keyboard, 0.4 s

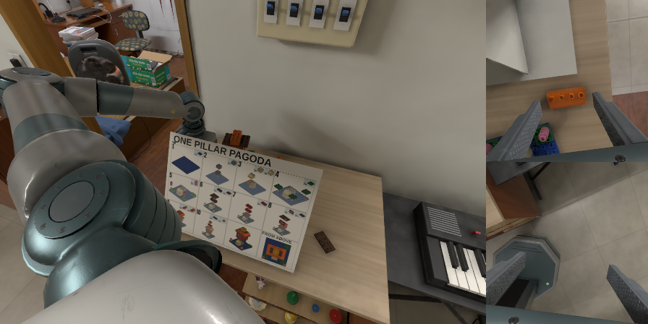R 479 364 -84, 0 100 0, 61 0 -79, 128. L -154 625 592, 0 100 0, -94 0 34, 80. Base. Head 52 45. Camera 1468, 0 71 71, 100 0 0

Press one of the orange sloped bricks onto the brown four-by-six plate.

L> f17
